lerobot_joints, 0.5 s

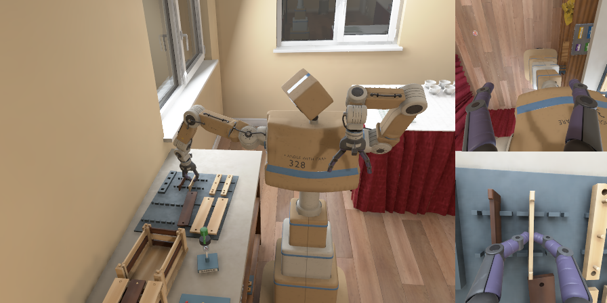R joints 47 115 -141 85 -15 21 -22, -193 -649 41, -25 8 -97, 6 100 6, 1, tips 0 -9 146, 0 8 146. L joints 152 16 -94 108 -84 60 -88, 250 132 439, 0 0 -100, 0 -100 0, 126, tips 0 75 146, 0 -74 147. Torso joints 532. Base. Camera 1541 -80 1271, -85 -17 -50, -17 98 -6
{"right_j1.pos": 47.2, "right_j2.pos": 115.3, "right_j3.pos": -140.6, "right_j4.pos": 84.5, "right_j5.pos": -14.8, "right_j6.pos": 21.3, "right_j7.pos": -21.6, "right_grip.pos": 1, "right_thumb_x.pos": 0.0, "right_thumb_y.pos": -9.1, "right_thumb_z.pos": 145.6, "right_index_x.pos": 0.0, "right_index_y.pos": 8.5, "right_index_z.pos": 146.2, "left_j1.pos": 151.7, "left_j2.pos": 16.5, "left_j3.pos": -94.1, "left_j4.pos": 107.6, "left_j5.pos": -84.0, "left_j6.pos": 59.7, "left_j7.pos": -87.6, "left_grip.pos": 100, "left_thumb_x.pos": 0.0, "left_thumb_y.pos": 74.6, "left_thumb_z.pos": 146.0, "left_index_x.pos": 0.0, "left_index_y.pos": -74.0, "left_index_z.pos": 146.6, "t1.pos": 532.1, "forward.pos": 0.0, "left.pos": 0.0, "turn_left.pos": 0.0}

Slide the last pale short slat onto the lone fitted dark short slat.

{"right_j1.pos": 43.7, "right_j2.pos": 117.0, "right_j3.pos": -136.7, "right_j4.pos": 86.6, "right_j5.pos": -16.1, "right_j6.pos": 21.1, "right_j7.pos": -22.1, "right_grip.pos": 0, "right_thumb_x.pos": 0.0, "right_thumb_y.pos": 18.5, "right_thumb_z.pos": 129.0, "right_index_x.pos": 0.0, "right_index_y.pos": -30.2, "right_index_z.pos": 118.5, "left_j1.pos": 151.7, "left_j2.pos": 16.5, "left_j3.pos": -94.1, "left_j4.pos": 107.7, "left_j5.pos": -84.0, "left_j6.pos": 59.7, "left_j7.pos": -87.6, "left_grip.pos": 100, "left_thumb_x.pos": 0.0, "left_thumb_y.pos": 74.6, "left_thumb_z.pos": 146.0, "left_index_x.pos": 0.0, "left_index_y.pos": -74.0, "left_index_z.pos": 146.6, "t1.pos": 532.1, "forward.pos": -0.2, "left.pos": -0.1, "turn_left.pos": 0.0}
